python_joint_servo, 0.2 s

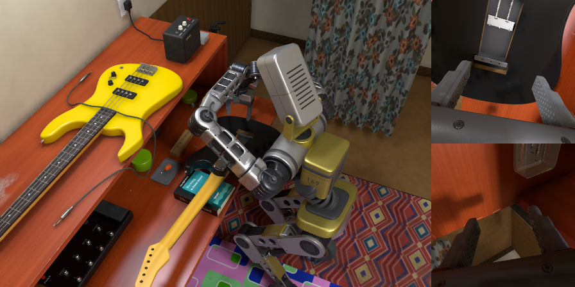R joints 49 56 -35 120 -135 103 115, 484 -321 106, 52 -22 -82, 84 29 46, 60. L joints 118 0 -89 88 119 -96 7, 333 -69 202, -2 7 -100, 99 15 -1, 76. Torso joints 220. Base. Camera -303 1009 1368, 39 -56 -73, -84 -55 -3
right.servo_j([0.860, 0.974, -0.609, 2.086, -2.349, 1.799, 2.002])
right.gripper.move(0.060)
left.servo_j([2.063, 0.002, -1.561, 1.540, 2.082, -1.669, 0.128])
left.gripper.move(0.076)
torso.move(0.220)
base.move(0.000, 0.000, 0.000)

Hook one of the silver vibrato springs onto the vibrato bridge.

right.servo_j([1.105, 0.798, -0.926, 1.874, -2.442, 1.971, 2.042])
left.servo_j([2.061, 0.003, -1.562, 1.542, 2.081, -1.667, 0.129])
torso.move(0.221)
